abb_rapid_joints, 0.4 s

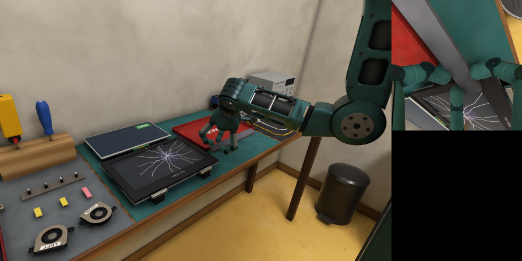R joints -18 -12 109 -45 -78 -93, 386 9 877, 25 0 -97, -46 88 -12, 25, tips 0 -18 133, 24 14 137, -15 9 134. Torso joints 803. Base. Camera -53 534 1269, 64 -62 -45, -67 -74 6
MoveAbsJ [-18.2,-12.2,108.9,-44.7,-77.7,-93.3], vmax, fine, tool0;
g_MoveTo 25.2;
Set_thumb [0.0,-18.1,133.2];
Set_index [23.9,13.8,137.1];
Set_middle [-14.8,8.5,133.9];
Set_torso [802.8];
Set_base [0.0,0.0,0.0];

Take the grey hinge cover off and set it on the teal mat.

MoveAbsJ [2.0,-9.8,102.2,-38.0,-63.7,-108.3], vmax, fine, tool0;
g_MoveTo 10.7;
Set_thumb [0.0,-13.7,130.4];
Set_index [6.4,3.8,126.1];
Set_middle [-5.3,3.0,127.0];
